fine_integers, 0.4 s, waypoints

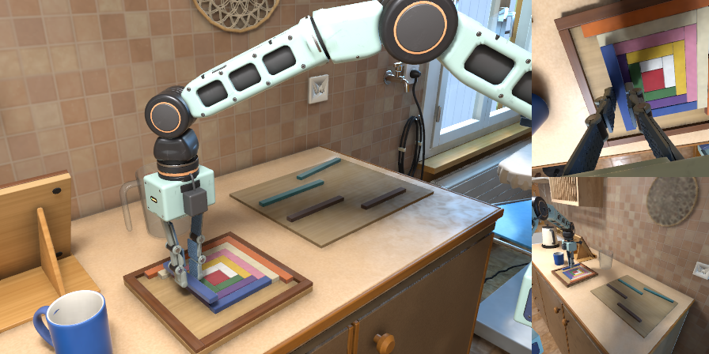R 562 366 64, 0 0 -100, -13 -99 0, 17. Base. Camera 38 783 513, 59 -71 -39, -77 -64 -1
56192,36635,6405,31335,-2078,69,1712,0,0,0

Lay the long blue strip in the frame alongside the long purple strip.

56162,37681,5929,31347,-2554,43,1330,-33,-14,-1
